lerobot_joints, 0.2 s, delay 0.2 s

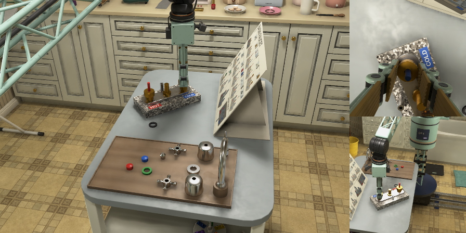R joints 10 73 45 0 62 67, 1086 -189 91, 0 0 -100, -97 -23 0, 38. Torso joints 290. Base. Camera -140 -466 765, 80 21 -56, 23 -97 -3
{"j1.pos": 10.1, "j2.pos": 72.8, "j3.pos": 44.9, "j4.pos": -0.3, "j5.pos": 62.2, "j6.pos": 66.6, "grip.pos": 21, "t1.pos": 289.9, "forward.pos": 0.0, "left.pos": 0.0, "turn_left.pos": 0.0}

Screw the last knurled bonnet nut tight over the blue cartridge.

{"j1.pos": 10.0, "j2.pos": 72.7, "j3.pos": 45.0, "j4.pos": -0.3, "j5.pos": 62.2, "j6.pos": 83.2, "grip.pos": 1, "t1.pos": 289.9, "forward.pos": 0.0, "left.pos": 0.0, "turn_left.pos": 0.0}
